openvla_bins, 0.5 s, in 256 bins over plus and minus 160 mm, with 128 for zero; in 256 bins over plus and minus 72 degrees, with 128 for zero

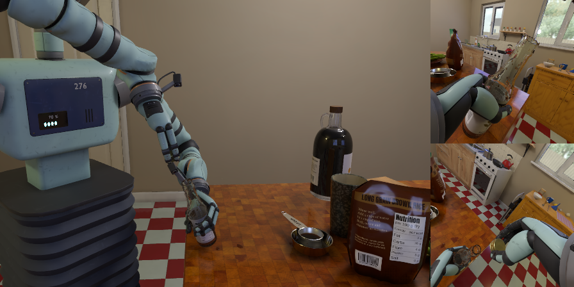R -90 21 656, 22 90 39, 26 33 -91, 21, tips 12 22 104, 19 55 105, 3 56 105. L -48 194 714, -37 69 -62, -87 -2 49, 6, tips 11 -26 102, 19 -48 102, 2 -42 101. Camera 429, 0 -97 -25

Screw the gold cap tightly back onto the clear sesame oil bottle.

145 123 152 121 138 135 20 128 128 128 128 128 128 128 128 128 128 133 129 128 128 128 0 128 128 128 128 128 128 128 128 128
